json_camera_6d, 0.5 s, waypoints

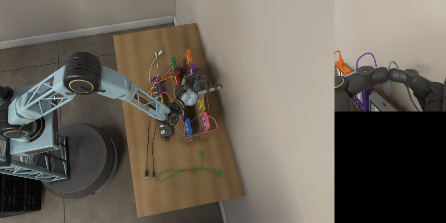R 175 -170 1258, 63 -71 33, 78 57 -25, 0, tips 0 -14 158, 30 107 171, 0 7 160, -30 44 185. Base. Camera 1420, 0 -35 -94
{"arm": {"position": [0.175, -0.170, 1.258], "rotation": [0.015, -0.414, -0.910, 0.780, 0.574, -0.248], "gripper": 0.000, "thumb": [0.000, -0.014, 0.158], "index": [0.030, 0.107, 0.171], "middle": [0.000, 0.007, 0.160], "ring": [-0.030, 0.044, 0.185]}, "base": [0.000, 0.000, 0.000]}

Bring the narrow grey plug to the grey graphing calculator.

{"arm": {"position": [0.177, -0.165, 1.281], "rotation": [0.003, -0.387, -0.922, 0.795, 0.561, -0.233], "gripper": 0.000, "thumb": [0.000, -0.011, 0.156], "index": [0.030, 0.110, 0.169], "middle": [0.000, 0.003, 0.157], "ring": [-0.030, 0.043, 0.185]}, "base": [0.000, 0.000, 0.000]}
